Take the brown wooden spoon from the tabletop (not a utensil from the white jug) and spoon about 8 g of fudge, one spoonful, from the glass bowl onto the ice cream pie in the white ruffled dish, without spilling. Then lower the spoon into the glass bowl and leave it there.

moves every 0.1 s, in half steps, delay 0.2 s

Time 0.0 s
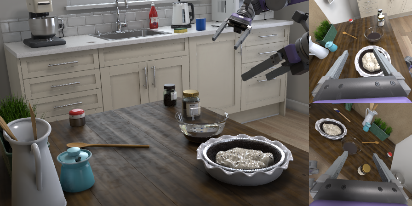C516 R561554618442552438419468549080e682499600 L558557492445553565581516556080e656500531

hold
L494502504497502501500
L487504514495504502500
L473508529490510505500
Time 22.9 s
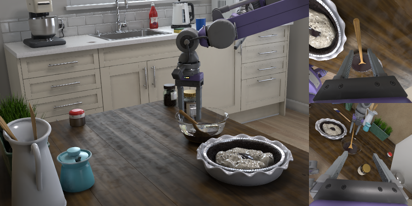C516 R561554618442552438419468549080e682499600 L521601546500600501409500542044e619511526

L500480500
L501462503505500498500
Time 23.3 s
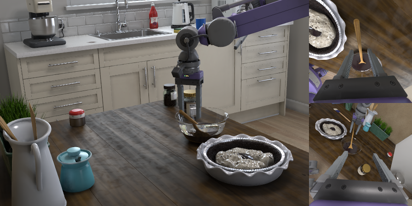C516 R561554618442552438419468549080e682499600 L521596546501600502409500542044e620510526

L504450506525500488500
L504454508530500487500
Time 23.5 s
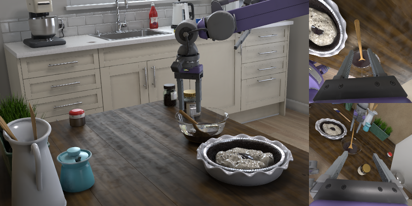C516 R561554618442552438419468549080e682499601 L521590546504599509409500542044e620510525

L502454507530500485500
L502450507528500486500
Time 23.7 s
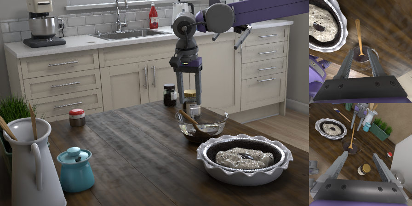C516 R561554618442552438419468549080e682499601 L522585547509598520409500542044e619511524

L502446507525500488500
L502454505518500491500
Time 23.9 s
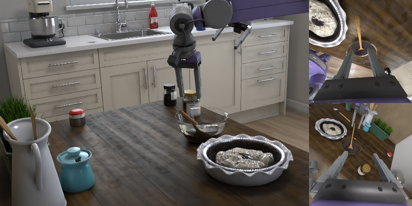C516 R561554618442552438419468549080e682499600 L522579548514594530409500542044e617512523

L501466503510500495500
L502480501
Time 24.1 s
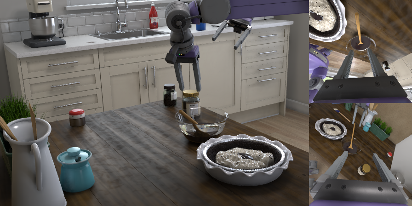C516 R561554618442552438419468549080e682499600 L522574548517591537409500542044e615513522

hold
hold
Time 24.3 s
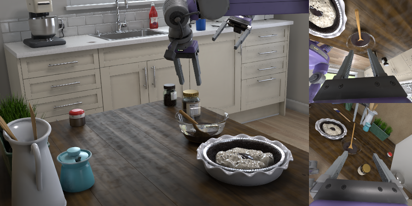C516 R561554618442552438419468549080e682499600 L522572548518590539409500542044e615513521

hold
hold
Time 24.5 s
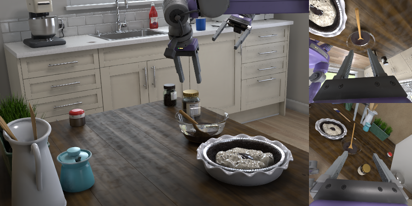C516 R561554618442552438419468549080e682499600 L522571548518590539409500542044e615513521

hold
hold
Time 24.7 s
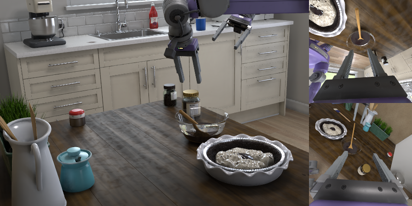C516 R561554618442552438419468549080e682499600 L522571548518590539409500542044e615513521

hold
hold
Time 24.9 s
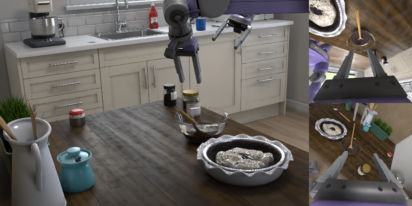C516 R561554618442552438419468549080e682499600 L522571548518590539409500542044e615513521

hold
hold
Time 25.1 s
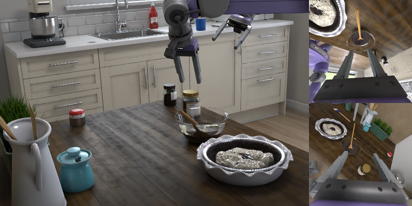C516 R561554618442552438419468549080e682499600 L522571548518590539409500542044e615513521

hold
hold
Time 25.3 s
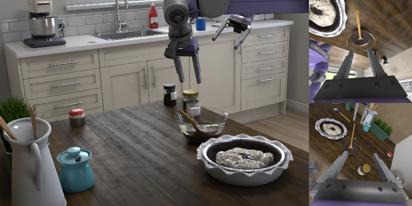C516 R561554618442552438419468549080e682499600 L522571548518590539409500542044e615513521

hold
hold
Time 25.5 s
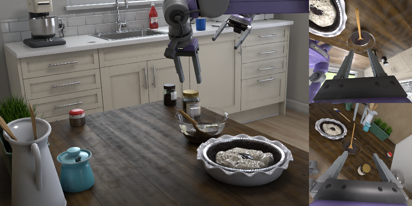C516 R561554618442552438419468549080e682499600 L522571548518590539409500542044e615513521

hold
hold
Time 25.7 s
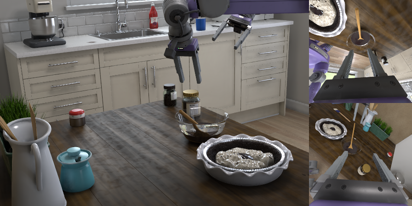C516 R561554618442552438419468549080e682499600 L522571548518590539409500542044e615513521

done
